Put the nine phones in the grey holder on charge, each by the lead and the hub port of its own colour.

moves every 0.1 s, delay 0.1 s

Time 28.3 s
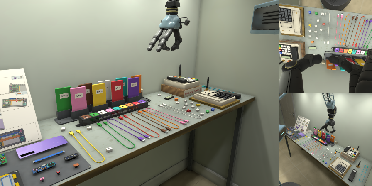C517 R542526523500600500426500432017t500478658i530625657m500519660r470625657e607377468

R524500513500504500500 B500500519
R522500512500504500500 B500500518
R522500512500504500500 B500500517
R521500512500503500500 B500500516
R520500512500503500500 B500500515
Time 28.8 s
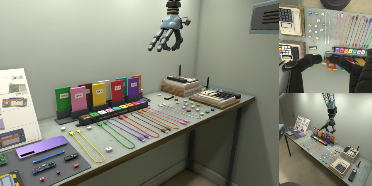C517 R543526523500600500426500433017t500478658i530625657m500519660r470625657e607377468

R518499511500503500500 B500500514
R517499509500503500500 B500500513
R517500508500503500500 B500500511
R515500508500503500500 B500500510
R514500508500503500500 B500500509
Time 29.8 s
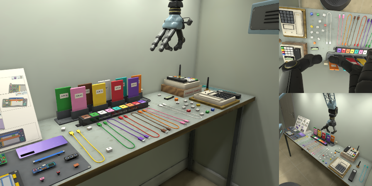C517 R546526525501600500425500434017t500478658i530625657m500519660r470625657e607376468

R507499503
R505500502500501500500
R503500502
R503500502
hold
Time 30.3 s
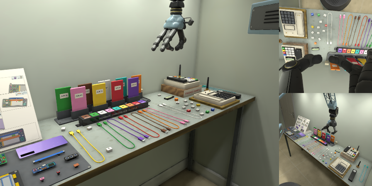C517 R548526526501600500424500435017t500478658i530625657m500519660r470625657e608376468

hold
hold
R490507493
R479514485
R467522476500501500500
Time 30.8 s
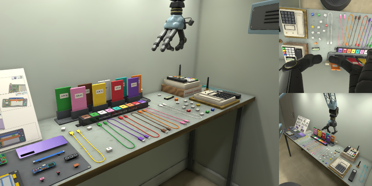C517 R548527526500600500424500435017t500478658i530625657m500519660r470625657e608377468

R460526472
R457528469500501501500
R455529469500502501500
R455530468499502501500
R455530467499501501500
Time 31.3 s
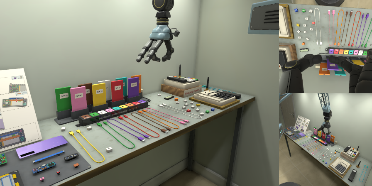C517 R527540511500600499423500437017t500478658i530625657m500519660r470625657e591384467

R455529468500501502500
R455529468500502502500
R455530467500502501500
R454530468500502501500
R454530468
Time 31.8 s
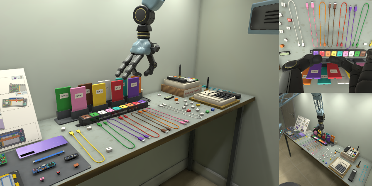C517 R506555496498600498421498439017t500478658i530625657m500519660r470625657e571397464

R455530468500501502500
R455530468500502502500
R455530468
R455530468500501501500
R456531469
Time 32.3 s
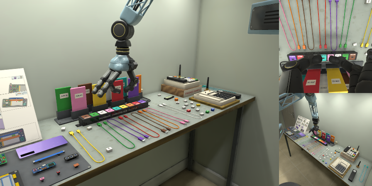C517 R479572477497600498419496442017t500478658i530625657m500519660r470625657e551413456

R459531471
R463531473500500501500
R473529480
R484526489
R494515496
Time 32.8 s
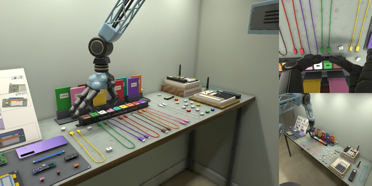C517 R460587463497600497419496442017t500478658i530625657m500519660r470625657e536433446

R499505499
hold
hold
hold
R499509500500499500500
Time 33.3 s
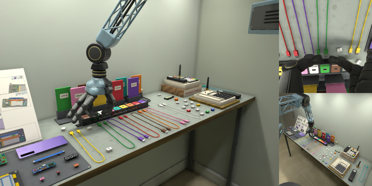C517 R458593462497600497419496442017t500478658i530625657m500519660r470625657e535437445

R497517499500498500500
R497521499500497500500
R498518500
R500515500
R500511500
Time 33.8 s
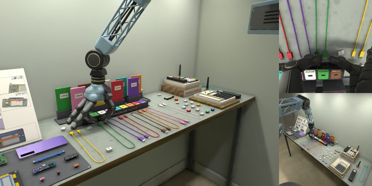C517 R457600461497600497420496440017t500478658i530625657m500519660r470625657e534444445

R500508500
R501507500
R501507500
Rt500497503
Rt500496504
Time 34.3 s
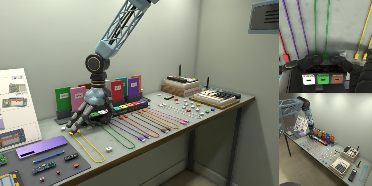C517 R456603461497600498420496439015t500481655i530625657m500519660r470625657e533447445

Rt500495505
hold
Rt500498504m500498500
Rt500502503m500496501
Rm500496500
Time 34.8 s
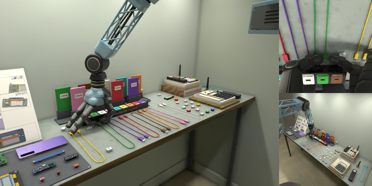C517 R456603461497600498421497439014t500482655i530625657m500519660r470625657e533447444

Rt500502502m500495500
Rt500498501i500499501m500496498r500499501
Rt500501500i500494505m500491495r500494505
Rt500504498i500493506m500486492r500493506
Rt500505498i500492506r500492506
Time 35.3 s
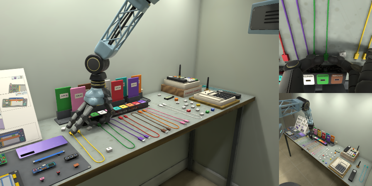C517 R456604461497600498421497439008t500484655i530622659m500516659r470622659e533447444

R502503500t500506498i500492506m500486493r500492506
R501500500i500492506r500492506
R500495500i500492505r500492505
R500484501500499502500i500492505r500492505
R500472503501499504500t500507496i500492505m500487494r500492505
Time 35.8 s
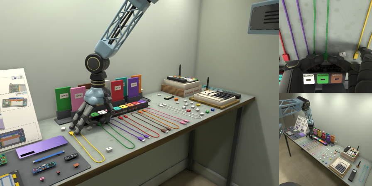C517 R456603461497600498421496439008t500484657i530611668m500515659r470611668e533447444

R498461509503498509500t500509495i500492505m500487494r500492505
R495462516505497512500i500492505r500492505
R488484524505497511500i500493504r500493504
R486510524503498508500
R493522511
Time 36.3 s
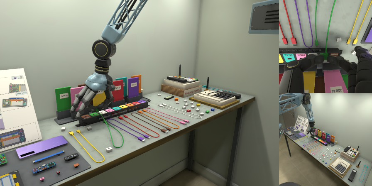C517 R452589469481598504425488435007t500484657i530598675m500515660r470598675e538431447

R503517497
R506507492501500501500
R503502496
hold
hold
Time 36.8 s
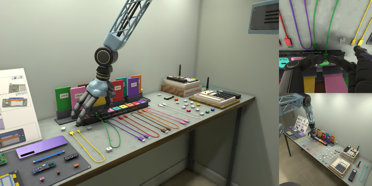C517 R452595469478597504425486435007t500484657i530597676m500515661r470597676e537436448

hold
Rt500506497m500491496
Rt500501499m500498499
Rt500499500m500501500
hold
Rt500498500m500502500
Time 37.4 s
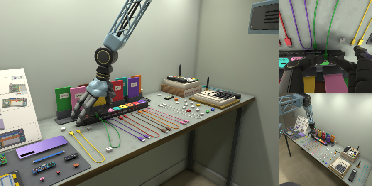C517 R452595469478597504425486435008t500484657i530597676m500515660r470597676e537436448

Rt500498500
Rt500496500m500504500
R500499500t500494500i500512494m500507500r500512494
Rt500494501i500516490m500505500r500516490
Ri500514491r500514491
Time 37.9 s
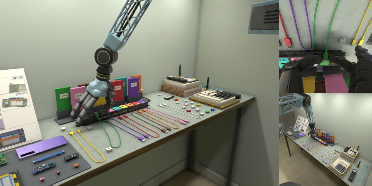C517 R452595469478597504425486435019t500479657i530604673m500521660r470604673e537436448

Ri500514489r500514489
Ri500516487r500516487
Ri500513489
Ri500509493
R501499500i500503497
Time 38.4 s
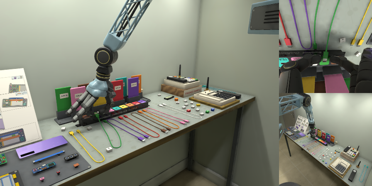C517 R452595469478597504425486435023t500476658i530619662m500522661r470620661e537436448

Ri500504496r500505496
R500497500
R500492500r500503497
R501486499502500501500
R504481496507500503500
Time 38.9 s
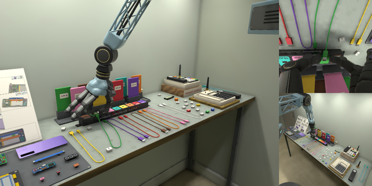C517 R452593469478597505425486435023t500476658i530624657m500522661r470625657e537435448

R506480493511501504500
R507482490511501504500
R507488491509501503500m500499500
R505494496505501502500
hold
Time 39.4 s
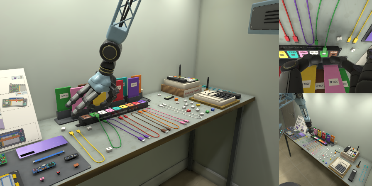C517 R455585466472594519426491434023t500476658i530624657m500522661r470625657e530421428

hold
hold
hold
hold
R501499499
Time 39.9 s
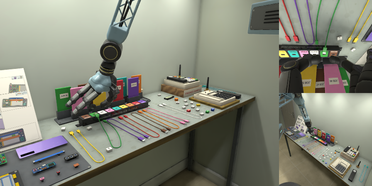C517 R455584466471594520425492434023t500476658i530624657m500522660r470625657e529420425

hold
hold
hold
R500500500t500499505i500502498m500496501r500501499
Rt500504504
Rt500505504r500501499
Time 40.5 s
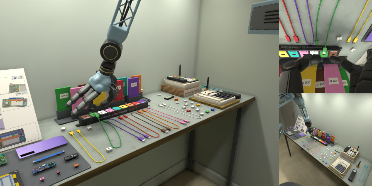C517 R455584466471594520425492434022t500475659i530625656m500521661r470625656e529420425

Rt500504502m500496501
Rt500502502m500496501
Rm500496501
Rt500500501m500498501
Rt500500501m500500502
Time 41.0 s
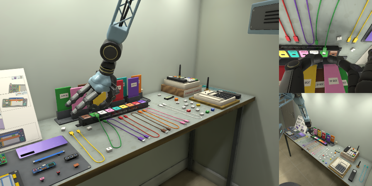C517 R455584466471594520425492434012t500479664i530626655m500515662r470626656e529420425

Rm500501502
Rt500499501m500501502
Rm500501502
Rm500501502
Rt500500501m500502502
Rm500502502
Rm500502502
R501500501m500502502
Rm500502502
Rm500502502
Rm500502502
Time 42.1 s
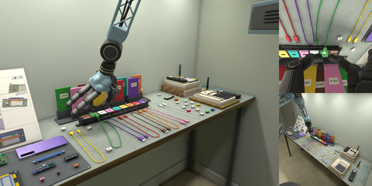C517 R455584466472594520425492434017t500479666i530626655m500519669r470626656e529420425

Rm500502502
R501501499499499502500t500499501m500502502
R502503498497497507500t500498502m500502502
R504505498496495512500t500496504m500502502
R505506499495494517500t500495505m500502502
R505507496497496520500t500495505m500502502e511508526
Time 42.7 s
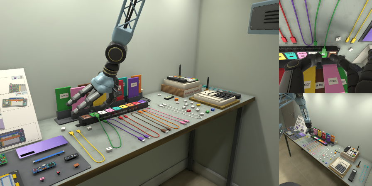C517 R455585465463591516429483432023t500476669i530626655m500523673r470626655e531420431

R505507496501499522500t500495504m500503502e503513513
R504507494505502521500t500495503m500503502e495518501
R505508495510506518500t500496502m500503502e484523483
R505507496514509515500m500503502e474525463
R503506494516511509500m500503502
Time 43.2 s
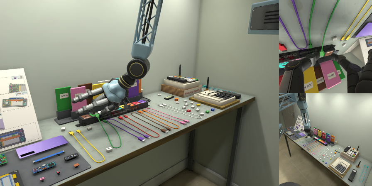C517 R457589463434573519439463430035t500469675i530626655m500527676r470626655e531427435

R502506494517513504500
R501506496516514500500
R501506496515514496500
R500505497514513494500
R499505497513513492500
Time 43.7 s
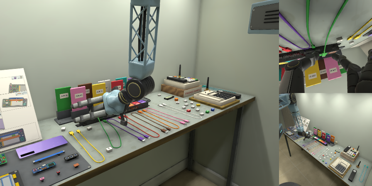C517 R458592461435560547429474435039t500468676i530626655m500530678r470626655e518437406

R498507498511512491500
R496508500507507494500
R496508503503503497500
R497505505
hold
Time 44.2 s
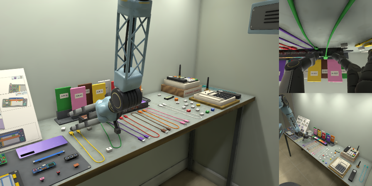C517 R457596462452557567417494445039t500468676i530626655m500530678r470626655e514446386

hold
hold
hold
R499499499
R498499498
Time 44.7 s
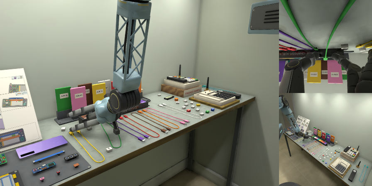C517 R456596462452557567416494445039t500468676i530626655m500530678r470626655e514447386

R498499499
hold
hold
hold
Rt500506502m500496501
hold
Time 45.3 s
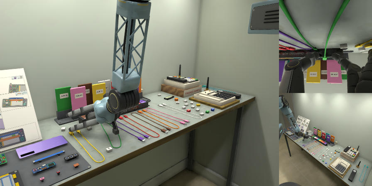C517 R456596462452557567416494445039t500468676i530626655m500530678r470626655e514447386

Rt500507501m500496501
Rt500509500m500495501
Rt500510499m500495500
Rt500510499m500494500
Rt500510498m500493499
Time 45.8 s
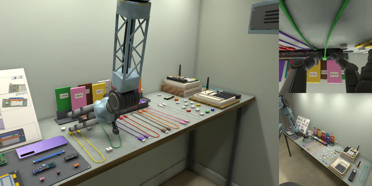C517 R456596462452557567416494445023t500478677i530626655m500524680r470626655e514447386

Rt500508498m500493499
Rm500493499
Rm500493498
Rm500493498
Rt500502500m500493498
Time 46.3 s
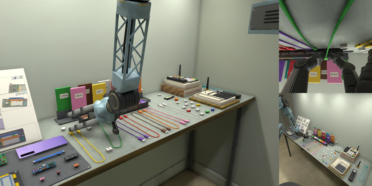C517 R456596462452557567416494445003t500488675i530626655m500514678r470626655e514447386

R501499499499500499500t500503500m500493498
R504494495495499496500t500505499m500492497
R507488492491498491500t500506499m500491497
R508488493487497488500t500506498e508459519
R505491496484497486500e509464526
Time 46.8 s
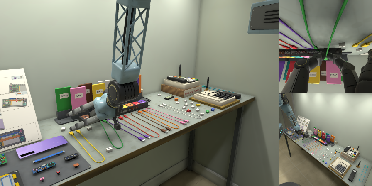C517 R458593459456566561417497444001t500489676i530626655m500513679r470626655e515440387

R503494499483498486500
R502494498482498486500
R502495498482498486500
R499495500482498487500
R497497502483498487500e498507495
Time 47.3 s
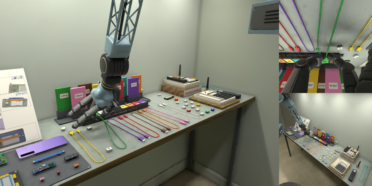C517 R459591458473589536419500441001t500489676i530626655m500513679r470626655e518428393

R497497503483498487500
R498498504483498487500e501511524
R497498505483498487500e504512538
R496500506482498486500e506520548
R495500507481498486500e507530552
